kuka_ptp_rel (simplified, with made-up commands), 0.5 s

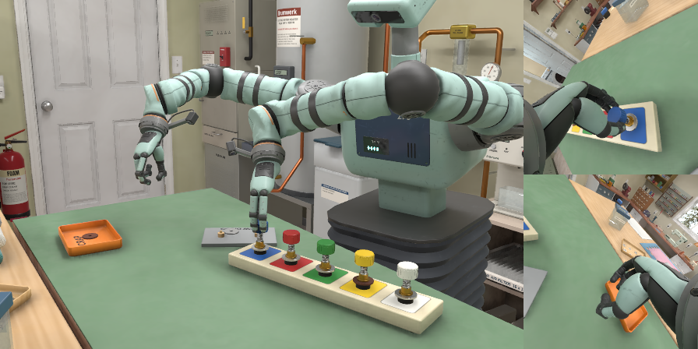R joints 75 93 -65 104 113 -53 30, 541 -328 979, -5 17 -98, 96 29 0, 14, tips 14 20 90, 14 58 92, 6 36 62. L joints 114 18 -92 85 116 -118 169, 505 -51 945, 0 0 -100, -78 -63 0, 25, tips 12 -19 104, 21 -55 106, 5 -57 105. Torso joints 204. Base. Camera 1191 576 1263, -72 -65 -23, -67 74 0

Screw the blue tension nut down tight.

R: PTP_REL {A1 0.03, A2 0.00, A3 0.00, A4 0.06, A5 -0.06, A6 -0.03, A7 0.10}
R: GRIP(14.8)
L: PTP_REL {A1 -3.81, A2 4.07, A3 3.96, A4 6.60, A5 -9.95, A6 3.52, A7 -11.55}
L: GRIP(7.5)
L: SET_thumb({thumb_x 0.0, thumb_y -11.4, thumb_z -1.9})
L: SET_index({index_x -0.8, index_y 1.5, index_z -1.4})
L: SET_middle({middle_x 0.0, middle_y 6.4, middle_z -1.0})
